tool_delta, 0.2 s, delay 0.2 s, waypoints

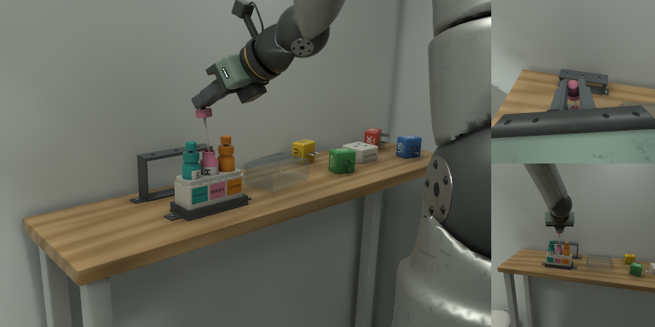R -68 147 898, -68 54 50, 59 -1 81, 17. Camera 343, 0 28 96, 100 -1 0

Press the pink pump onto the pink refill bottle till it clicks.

R457499519500498501493
